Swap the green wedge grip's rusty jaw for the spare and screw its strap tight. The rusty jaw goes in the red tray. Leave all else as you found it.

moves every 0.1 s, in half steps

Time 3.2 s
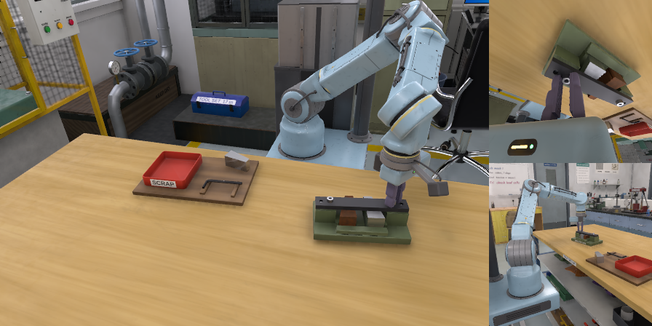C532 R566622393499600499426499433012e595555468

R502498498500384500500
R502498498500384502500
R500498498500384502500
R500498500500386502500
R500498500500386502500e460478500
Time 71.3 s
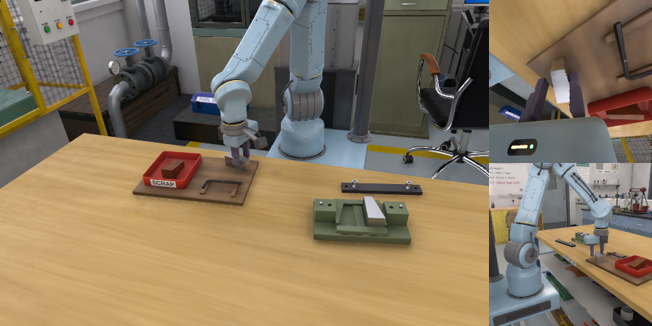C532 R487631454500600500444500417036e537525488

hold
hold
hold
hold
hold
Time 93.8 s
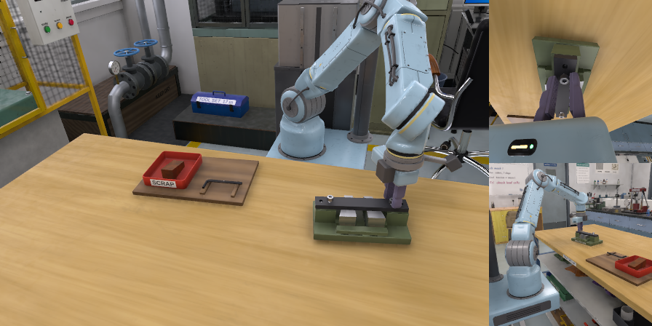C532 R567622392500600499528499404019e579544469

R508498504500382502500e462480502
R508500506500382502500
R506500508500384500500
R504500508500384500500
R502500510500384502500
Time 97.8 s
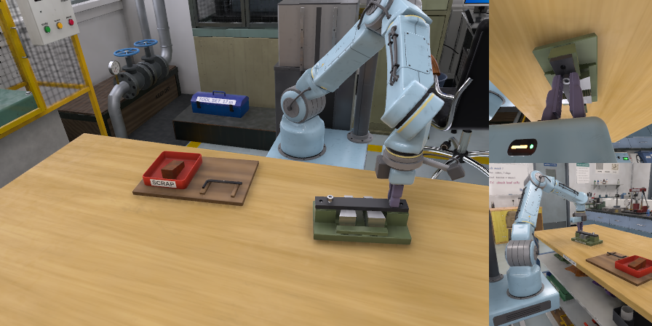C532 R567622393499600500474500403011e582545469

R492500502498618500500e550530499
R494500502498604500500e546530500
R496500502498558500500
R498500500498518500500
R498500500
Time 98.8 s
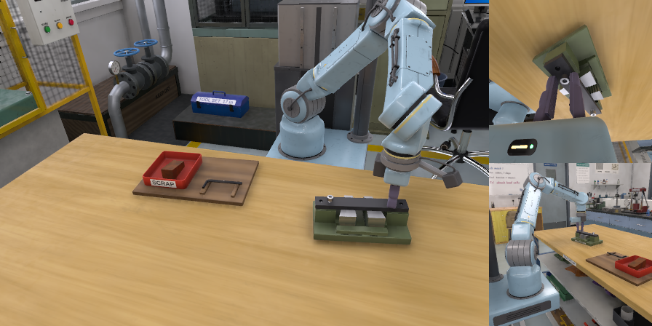C532 R566622392499600500467499405020e585547468

R508500496500384500500
R510500499498384500500e464480502
R510498503498380502500
R508500506500380502500
R506500506500382502500
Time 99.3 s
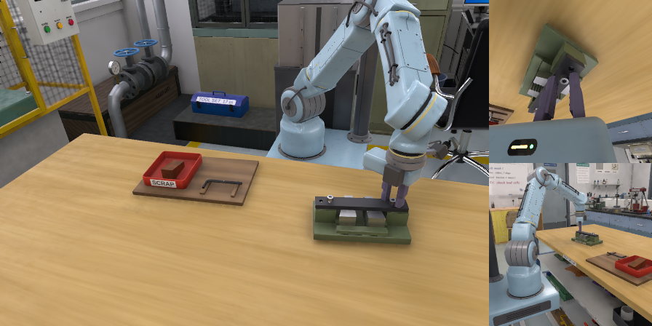C532 R568622393499600499571500430020e574541469

R504500506500382500500
R504500508500386500500
R501500510500388502500
R501500510500386502500e472488503
R498500508500386500500e474490501
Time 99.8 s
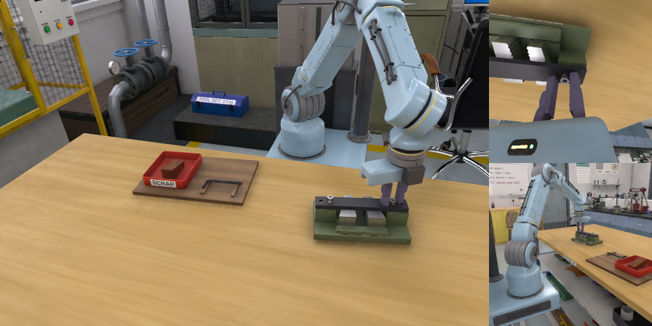C532 R569622395499600499595501530020e564538469

R496500506500386500500
R494498506500390500500
R492500506500390500500
R492500504500390502500
R492500502500390502500
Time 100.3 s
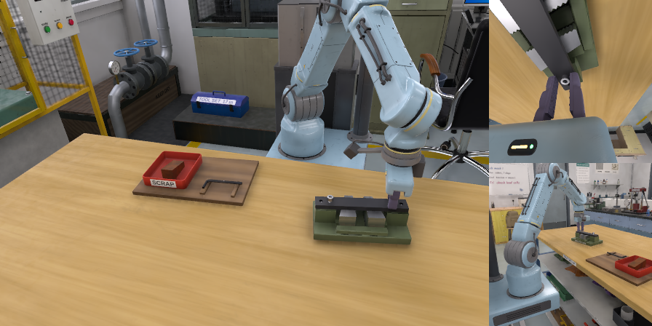C532 R567622396499600499521501598020e555536469

R492500500500392500500
R490500499500394498500
R492500498500394500500e476502495
R494500496500394500500e480504495
R496500494500408500500
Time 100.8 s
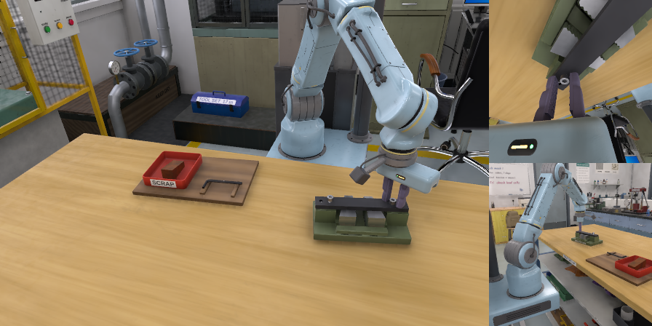C532 R565622396499600499429500570020e547536467

R498500494500450500500
R504500498500502500480
R506500502500558500500
R506500502500594500500
R506500502500606500500
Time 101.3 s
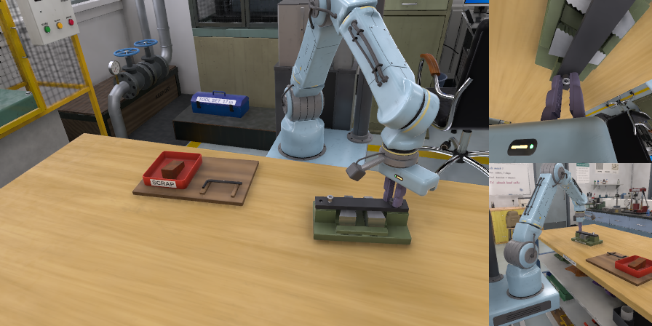C532 R566622395499600499458500591012e548536467

R506500500500608500500
R506500500500608498500
R506500498500608500500
R506500498500608500500e536502504
R506500496500610500500
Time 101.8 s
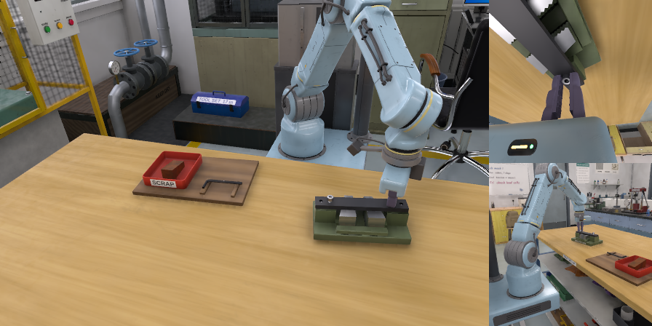C532 R568622395499600500556501583012e556536469

R504500494500612500500
R504500494500614500500
R502500492500612500500
R502500492500610500500
R500500492498614498500e538512500
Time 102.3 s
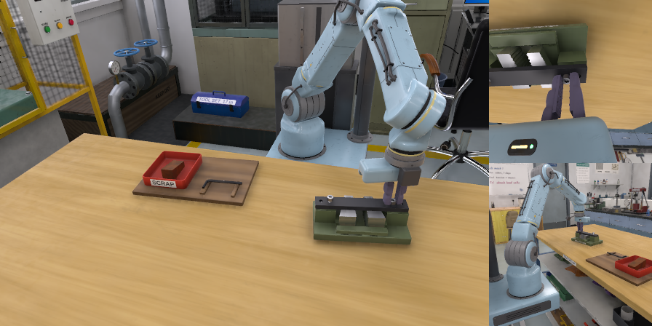C532 R568622394499600500600501502012e565538469

R498500492498616498500
R496500492500618500500
R496500494500618498500
R494500494500618498500
R494500496500618498500
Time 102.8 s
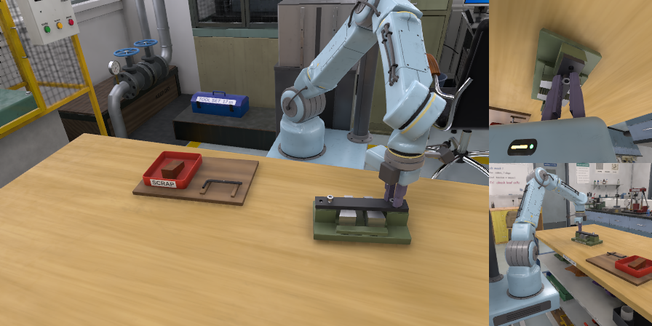C532 R568622393499600500536500407012e575542469

R494500496498616498500e546522500
R492500498498618498500
R494500500498618498500
R494502502498618498500
R494502502498616500500
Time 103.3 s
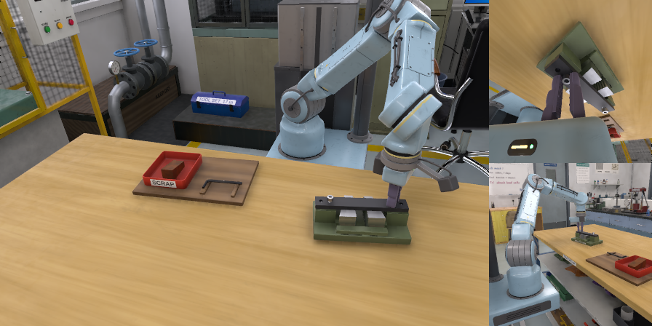C532 R566622393499600500439499420012e587549469

R494502504500616500500
R496500504500596500500e544536498
R498500502498548500500
R498500500498512500500
hold
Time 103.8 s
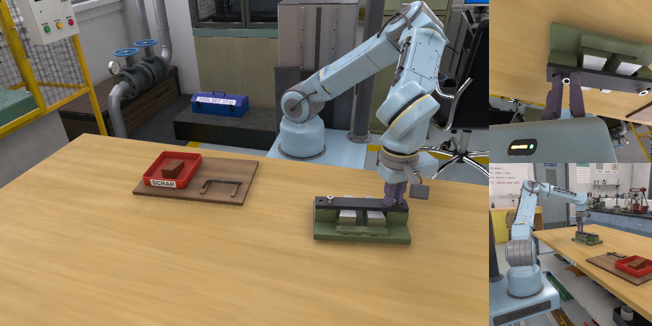C532 R565622394499600499403499474012e596555468

hold
R498502496500450500510
R498502492500400500508
R499502490500384502500
R508498494500382502500
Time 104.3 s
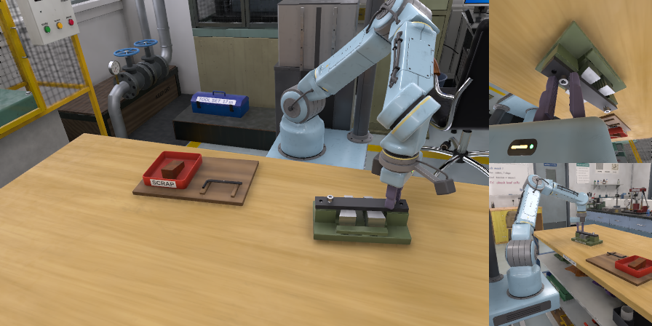C532 R566623392499600500443499418020e588550468

R510498498500382500500
R508500498500382500500
R508500500500384500500e464480500
R508500502500384500500
R508500504500384500500
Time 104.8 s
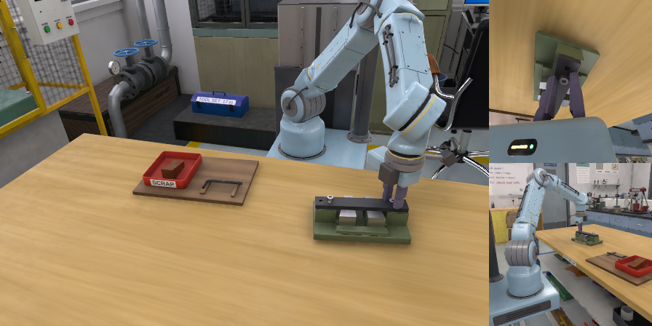C532 R568622392500600499550500413020e576543468

R506500506500382502500
R506500508500384502500
R504500508500382500500
R500500508500386500500
R501500510500386500500e470488504
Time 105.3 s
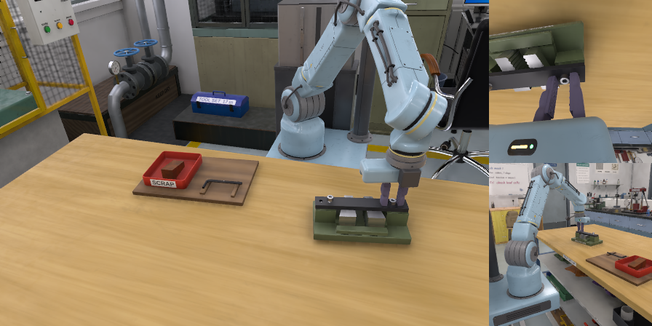C532 R569622394499600499600501505020e565538469

R499500510500388500500e474490503
R496500508500388500500
R494500506498388500500
R494500506498388500500
R492500504500390502500
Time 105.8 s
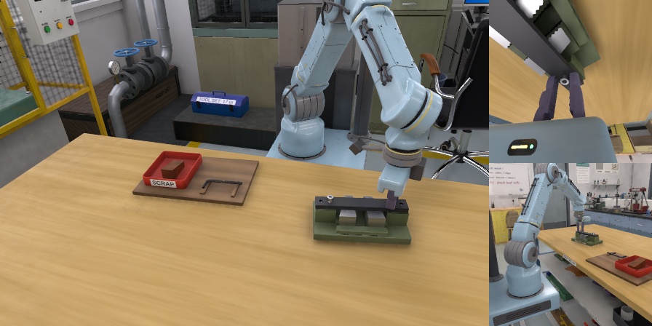C532 R568623396500600499544501590020e557536469

R492500502500392502500
R492498500500392500500
R492498498500394500500
R492500496500394500500e476502495
R492502496500392500500e478504493
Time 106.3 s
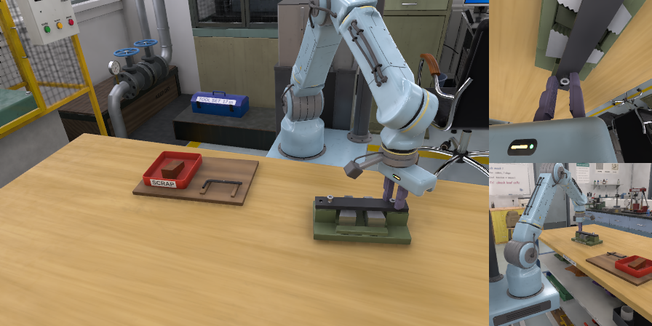C532 R566622396499600499446500584020e548536467

R494500496500402500500
R498500496500442500500
R502500496500492500480
R506500498500548500500
R506500502500590500500
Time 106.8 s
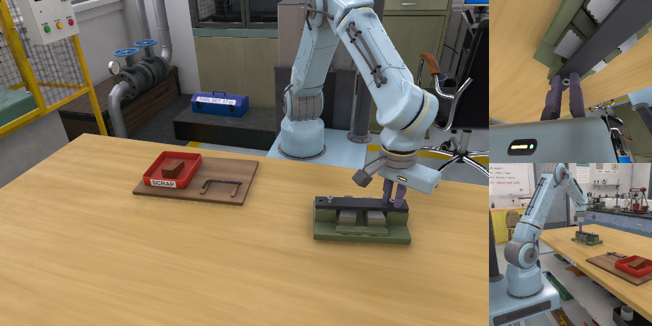C532 R566622395499600499437500578012e547536466

R506500504500604498500
R508500502500608498500
R508500500500608500500
R508500500500608500500
R508500498500608500500e536502504
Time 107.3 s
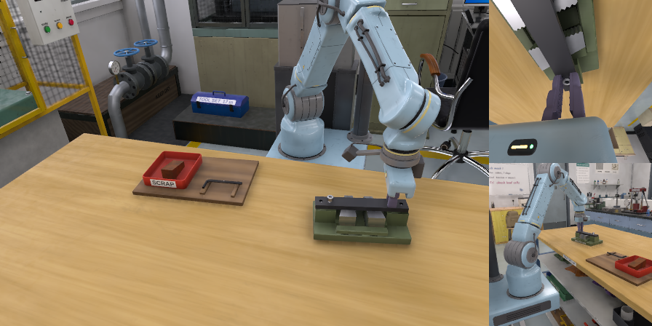C532 R567622396499600499534501594011e553536468

R508500496500612500500e538504504
R508500494500612498500e534506502
R506500492500610498500
R506500492500614498500
R503500490500612498500
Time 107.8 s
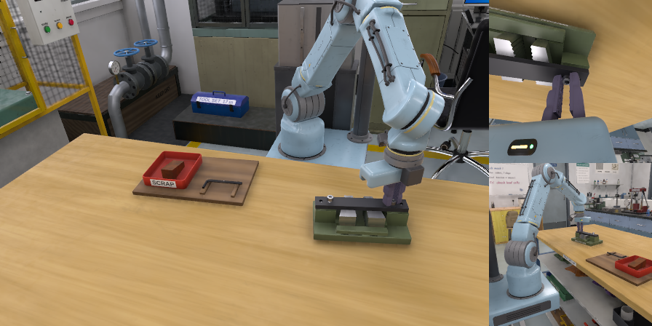C532 R568622395499600500599501516011e563537469

R501500490500612498500
R499500490498614498500
R498500490498618498500e542514500
R496500490498618498500
R494500492498618500500
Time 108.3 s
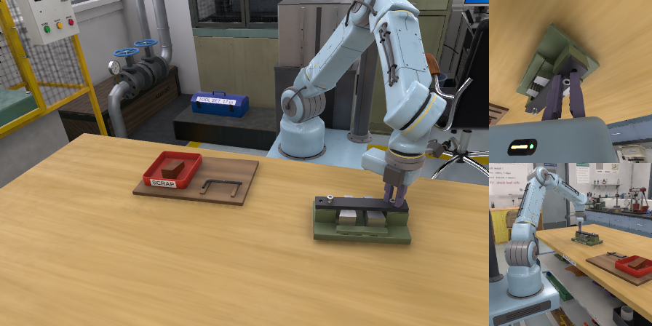C532 R568623393499600500560500420011e573541469

R492500492498618500500
R492500494498620498500
R490500497498618498500
R490502499500620498500e548528500
R492502500500622500500
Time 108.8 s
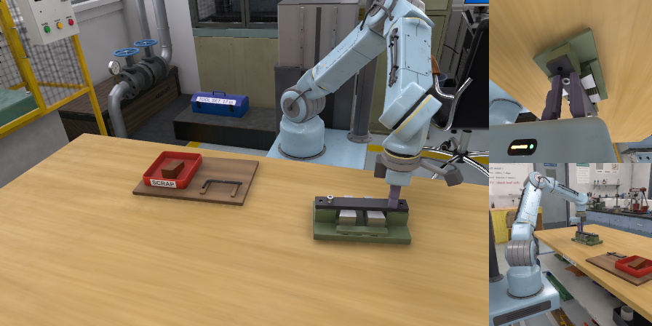C532 R566623393500600500455500411012e584546469

R494502502500608500500
R496502500498564500500
hold
hold
R500502498500502500510
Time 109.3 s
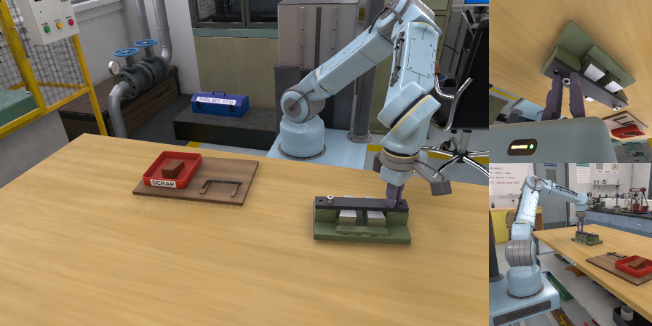C532 R566622393499600499424499435012e590550469

R500502498500502500508
R500500500500500500500
hold
hold
R498500498
R498498498
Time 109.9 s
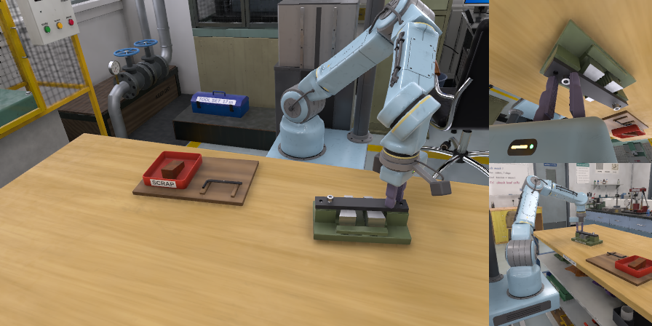C532 R566623393499600499424499435020e590550469

R496486498500492500500
R492472500500480500500
R484474503500452500500
R476486507500416500500
R470494509500396502500
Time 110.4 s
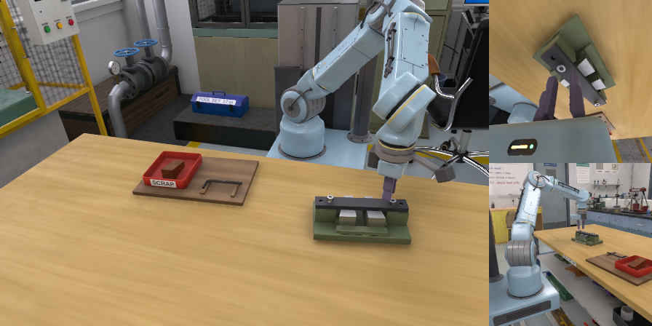C532 R563618393500600499445499416020e582545470

R470496509500394502500
R472496507500392500500
R470496507500392500500e450478505
R470496507500392502500e456480504
R472498509500392502500e454482504
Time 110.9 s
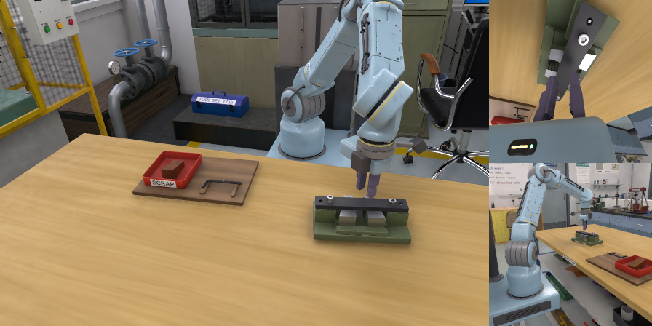C532 R554617396499600499552500415020e568537471

R470496507500392500500e452482506
R470496507500394500500
R472498507500396502500
R472498509500398502500
R472496509500396500500
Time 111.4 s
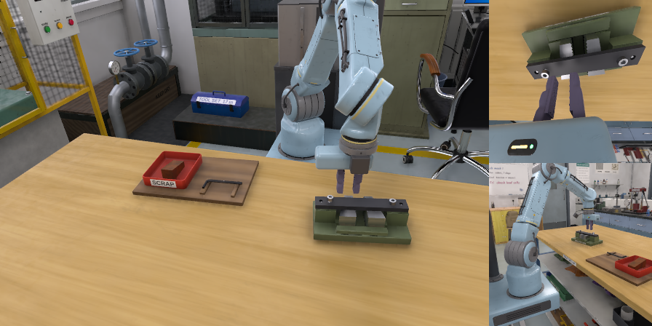C532 R546616398499600500600501499020e555533473

R472496507500398500500
R472498507498398500500
R472498507498396500500
R474496509500406502500e476494507
R480496505500430502500e486498505
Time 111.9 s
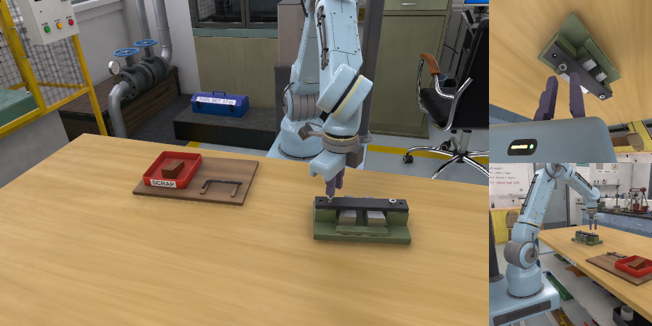C532 R539615400499600499559501581020e545531475

R488498503500454500500
R494500502500478500500
hold
R500500500
hold
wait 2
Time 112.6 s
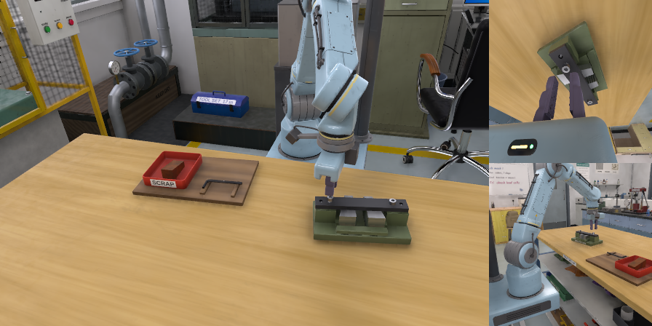C532 R537615401499600499540501591020e544531475

hold
R498504500500470500500
R494510500500436500500
R492514502502416500500
R492514502502406500500
